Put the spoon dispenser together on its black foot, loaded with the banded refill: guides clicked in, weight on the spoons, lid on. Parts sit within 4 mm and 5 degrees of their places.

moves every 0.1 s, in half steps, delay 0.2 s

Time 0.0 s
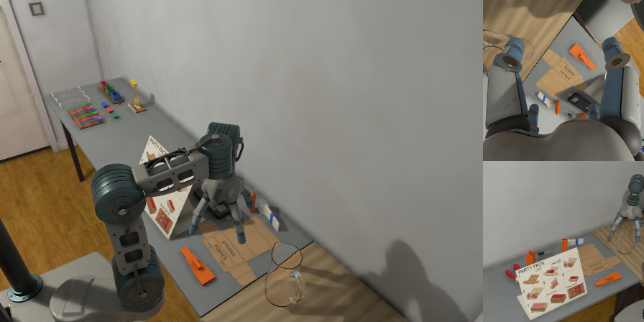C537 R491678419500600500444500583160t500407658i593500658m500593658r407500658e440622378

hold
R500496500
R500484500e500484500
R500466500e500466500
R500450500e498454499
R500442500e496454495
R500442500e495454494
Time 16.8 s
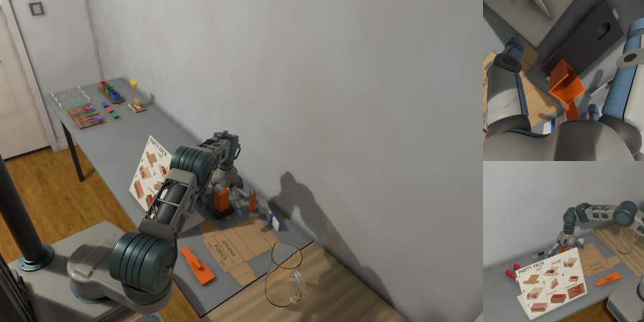C537 R488730498494599510579499561160t500410658i623500639m500590658r376500638e471641427

R555442500493530499500t500511499m500490499
R571442503490534499500t500511499m500490499
R582454510489536498500t500511500m500489500e536508531
R582482512490534496500t500512500m500488500
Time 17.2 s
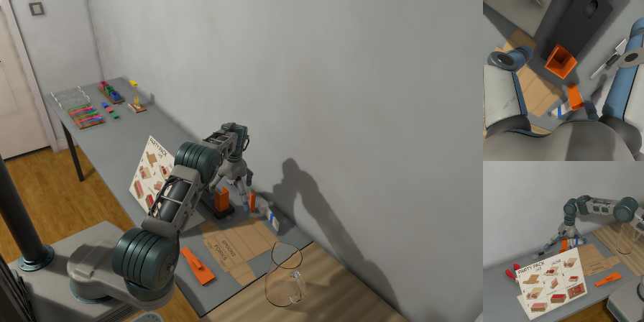C537 R499718498496600507590501544131t500426657i624500638m500576658r376500638e476637428

R572510515491530495500t500513500m500488500
R554524514494524495500t500512500m500489500
R535528512495518496500t500512500m500488500
R517520504497510497500t500512500m500488500
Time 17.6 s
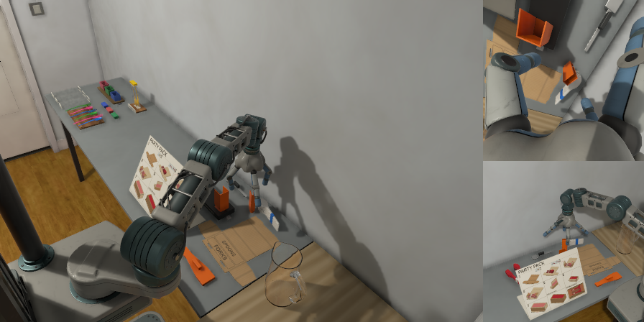C537 R514718501499600501597501523103t500441657i624500638m500563658r376500638e483642436

R506508502t500512500m500488500
R502502501501500498500t500512500m500488500
R500500500t500512500m500488500
Rt500512500m500488500
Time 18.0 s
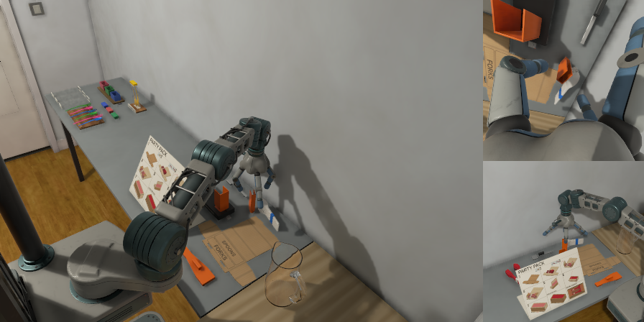C537 R517721501500600500598500519076t500455657i624500638m500550658r376500638e483644439

Rt500512500m500487500
Rt500505500m500487500
Rt500505500m500489500
R500502500t500503500m500494500
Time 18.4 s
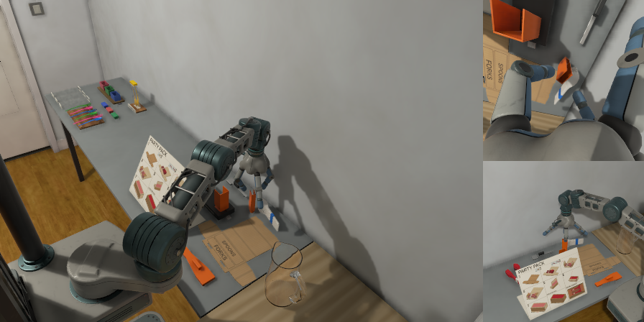C537 R517721501500600500598500519048t500469658i624500638m500536658r376500638e483644438

R500512500500498500500t500503499m500497499
R500524500500494500500t500507498i497500503m500492497r503500503
R499534502t500501500i501500500m500499500r500500499
R500540503t500499501
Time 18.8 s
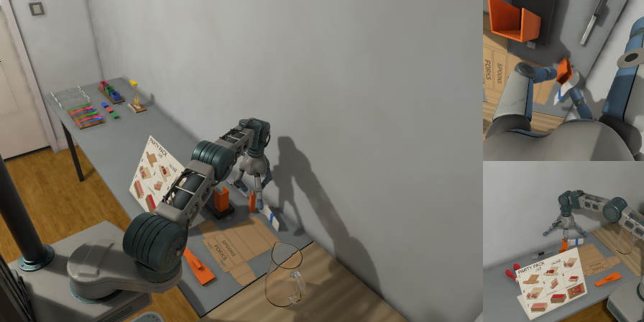C537 R517723501500600500598500520037t500473657i623500639m500528657r376500638e483645439

R500538500500498500500r499500499
R500532500t500504501m500496501
R498522499t500505500m500495500
R500516500t500506500m500495500
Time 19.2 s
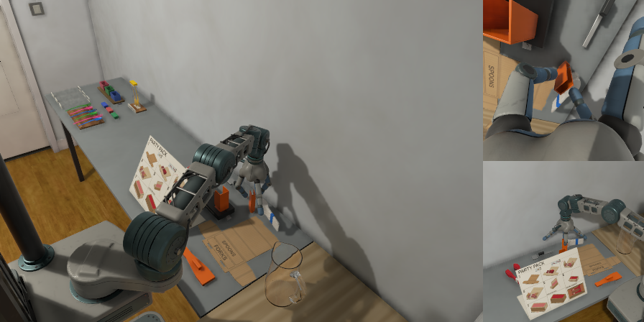C537 R517731501500600500598500522036t500473658i624500638m500528658r376500638e484648440

Rt500506500m500494500e500510497
R501504498t500505500m500495500
R500502500t500506500m500495500
Rt500506500m500494500
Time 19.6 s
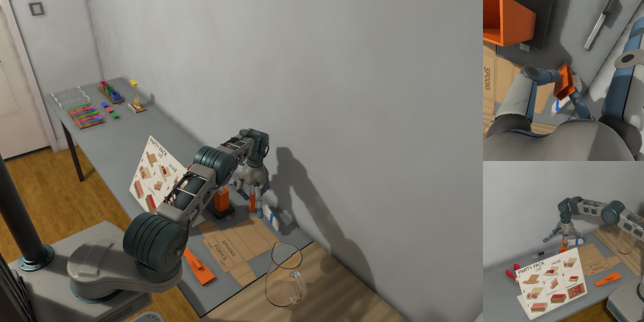C537 R517733501500600500598500522021t500480658i624500638m500521658r376500638e484650440

Rt500506500m500495500
Rt500501499m500498499
R500496500t500505497i499500501m500492496r502500502
R497484500500498500500t500509495i496500504m500485492r506500505
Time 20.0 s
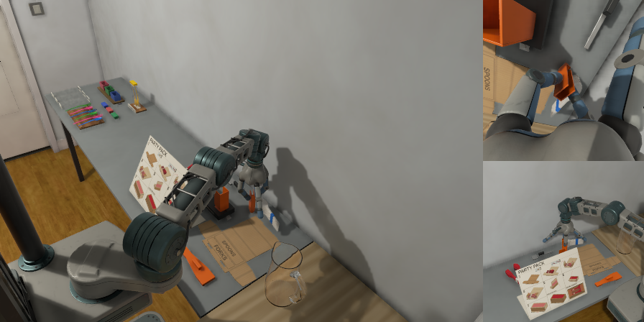C537 R517733502500600500598500522015t500485659i624500638m500518659r376500638e484650440

R494468500500492500500t500511494i493500506m500482490r507500506
R490460502500476500500i493500506r507500506
R486458504500460500500t500511494i493500506r507500505
R482460506500450500500i493500505r507500505
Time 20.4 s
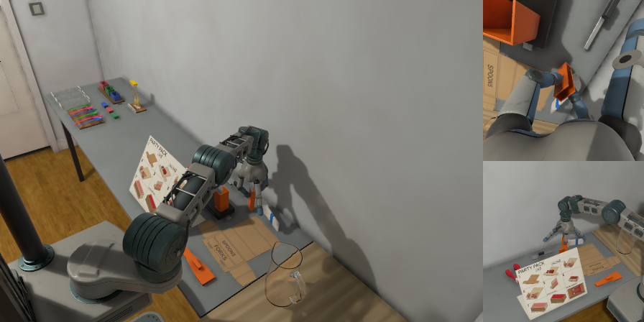C537 R516728502500600500595500530012t500485657i619500643m500517657r382500644e483647439

R478458507500446500500i493500505r507500505e487484497
R475458508499446502500i494500504r507500505e489486501
R472456508499446502500i493500505r507500505e487480502
R471456509500446500500e484480500
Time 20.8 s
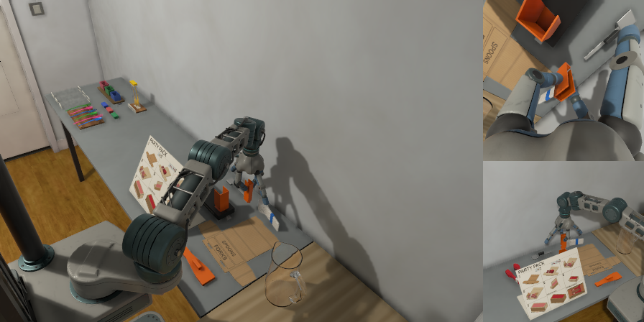C537 R511719503500600500577500563012t500485657i611500649m500517657r390500649e481643438

R468458509500444500500e483484498
R468458509500446500500i501500500r500500499
R468458509500446500500i503500498r498500499
R467458511500446500500r499500499
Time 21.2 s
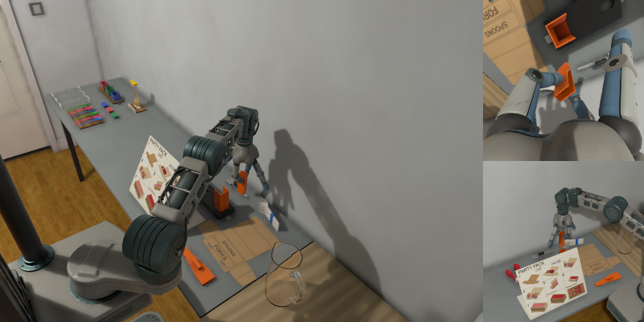C537 R505710505500600500546500589012t500486657i606500652m500517657r395500653e477639438

R468458512500446500500r503500502
R468462512500446500500r501500501
R468464512500446500500r502500501
R470464514500446500500r500500499
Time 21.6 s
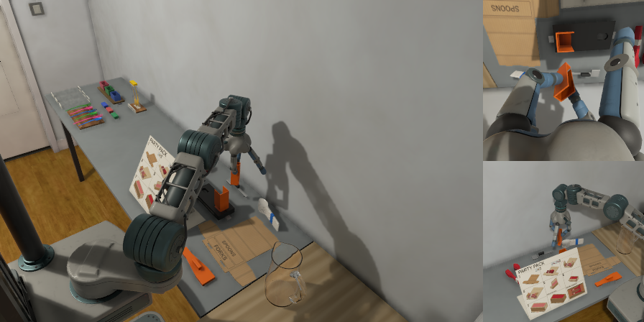C537 R498701507500600501507499600012t500486657i609500650m500517657r395500653e474635439

R470466514497446500500m500482491r498500499
R471472515497446500500r501500500e484482518
R472476518500446500500r504500502e486474517
R476482519500446500500t500510495r501500501e485478514
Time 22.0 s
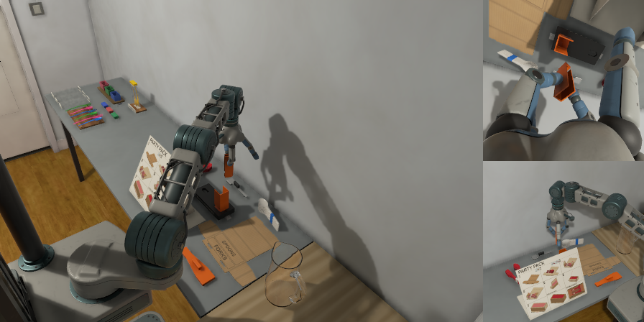C537 R491694510500600499468500595012t500486657i609500650m500517657r394500652e471632442

R480486520500446500500m500482490r503500501e489492519
R480496523500446500500
R480504523500446500500r499500499
R480512520500446500500r502500501e488496516
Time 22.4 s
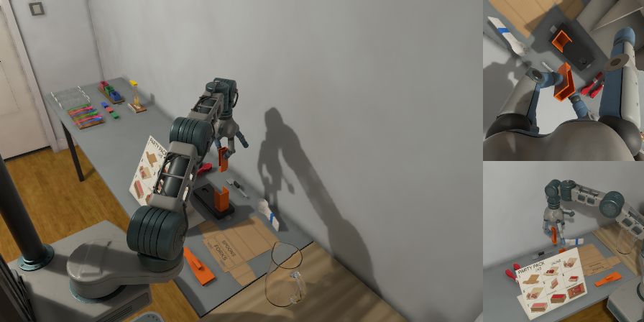C537 R487692515500600500433500574012t500485657i609500650m500517657r398500654e468629445

R477520517500446500500r504500502
R476526516502446501500
R474530515503446500500
R472536511501444498500
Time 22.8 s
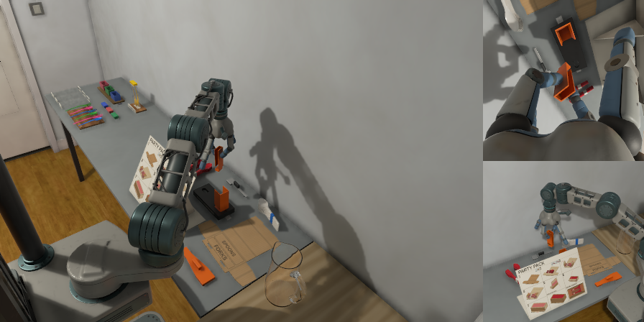C537 R482696519500600500409500542012t500485657i609500650m500517657r401500655e466630449

R471538509500444500500
R474540509500446500500
R474542509500446500500
R472544508500446500500
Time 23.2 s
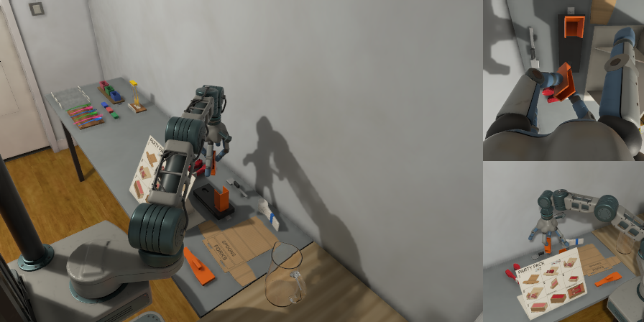C537 R476704521500600500400500502012t500485657i609500650m500517657r402500656e464633450

R474544506500446500500e489524506
R476546506500446500500
R480544504500448500500
R480542504502454501500
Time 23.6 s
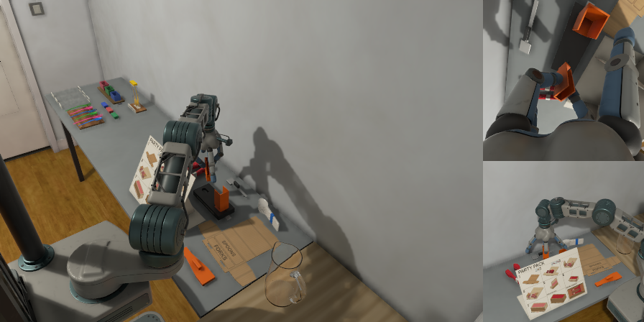C537 R471713522500600499407500463012t500485657i609500650m500517657r402500656e461637452

R486542501502462501500
R494540500501478498500
R497536500
R500520500500500500500
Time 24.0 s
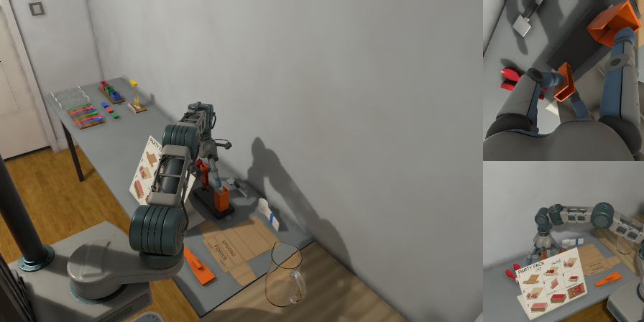C537 R468722523500600500421500439012t500485657i609500650m500517657r402500656e460640454

hold
R500500500
hold
hold
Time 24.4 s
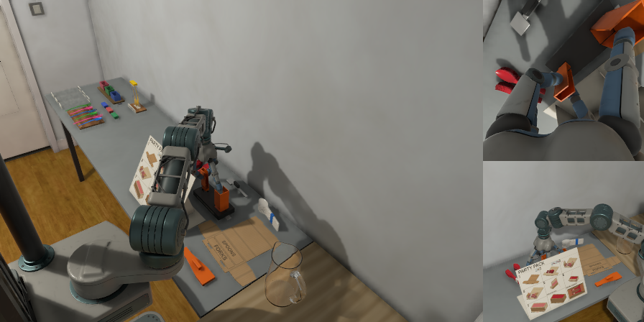C537 R468725523500600500421500439012t500485657i609500650m500517657r402500656e460642454

R501500498
R503504500500500503500
R506508500499498507500
R503510500
R503508500
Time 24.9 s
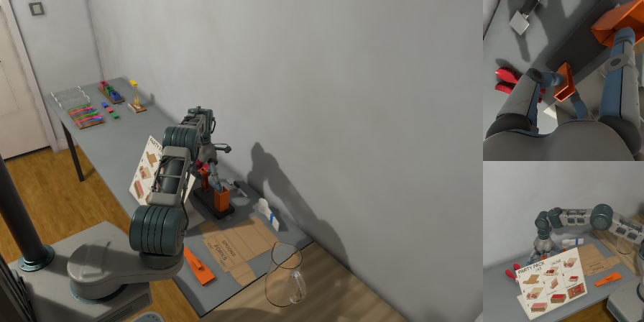C537 R468726523499600500421499439012t500485657i609500650m500517657r402500656e461642454

R500506500
R500508500
R500508500
R500506500
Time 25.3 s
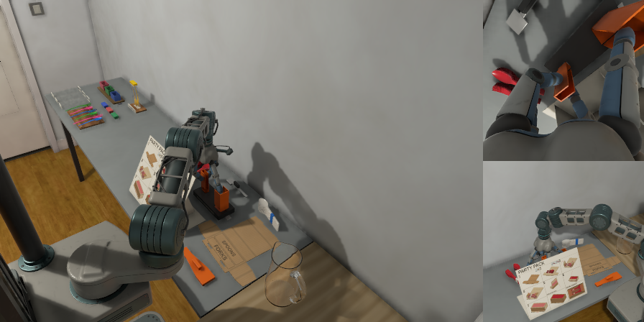C537 R468728523497600499421497438012t500485657i609500650m500517657r402500656e462643455

R500504500
hold
hold
hold
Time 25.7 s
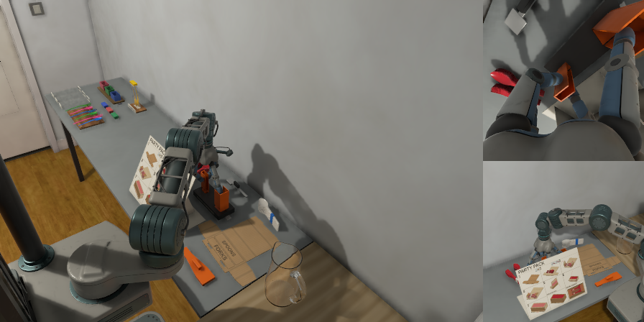C537 R468729523497600499421497438012t500485657i609500650m500517657r402500656e462644455

R500502500t500515492i501500499m500474484r499500499
R500506500t500520489m500468478
R500512500t500520488m500467477
R500514500r501500500
R501518498m500468478
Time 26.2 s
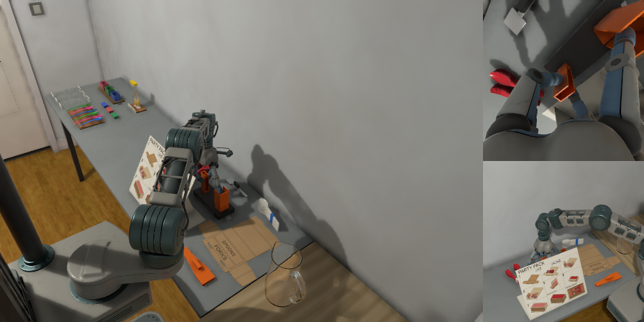C537 R468730523497600500421497438011t500486657i610500650m500516657r402500655e462644455

R501524498
R501528498
R500530497t500521488m500469480
hold
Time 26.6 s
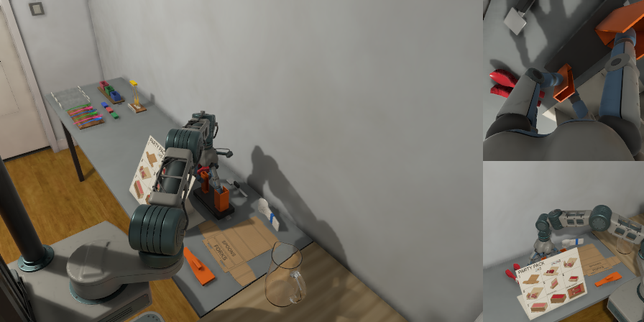C537 R468731523497600500421498438011t500486656i610500650m500516656r403500655e462645455

hold
R501512498e500508500
R501498498e500502497
R501496498e501504496
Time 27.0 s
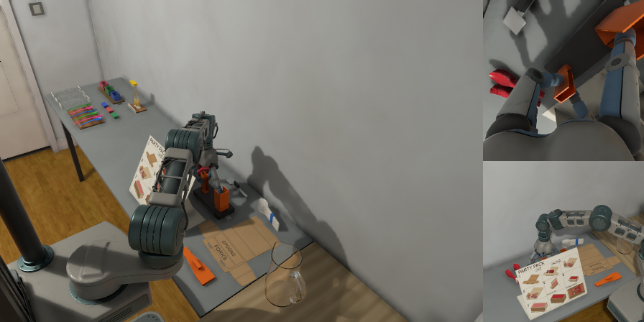C537 R468730523497600500421498438011t500487656i610500650m500517657r403500655e462645455

R501496498e501502498
Re500496500
hold
hold
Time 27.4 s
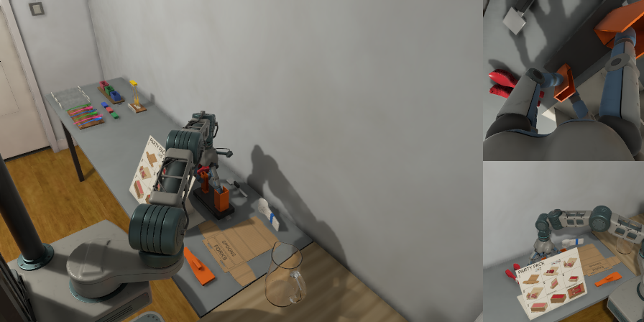C537 R468730523497600500421497438011t500486657i610500650m500517657r403500655e462645455

Rt500517490i499500500m500473483
Rt500507496i497500502m500481490r500500501
Rt500480506i492500504m500515505r502500501
Rt500443507i488500506m500547507r503500502
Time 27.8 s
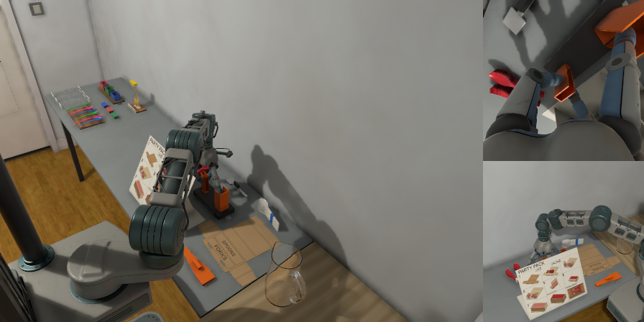C537 R468730523497600499421497438012t500486657i609500650m500517657r403500656e462645455

Rt500434504i488500505m500572501r503500501
Rt500440495i491500504
Rm500539493
Rt500484495i497500501m500519495r501500500
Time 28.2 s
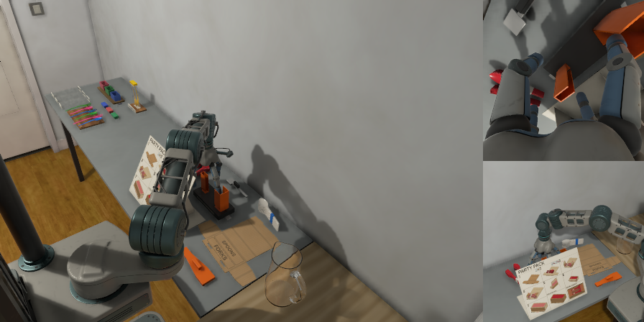C537 R468730523497600500421497438134t500422662i596500656m500575663r406500657e462645455

Rt500495498
R500498500t500505499i493500500m500497498r507500500
R500478500t500512500i488500500m500489499r513500500
R500454500t500512500i488500500r512500500
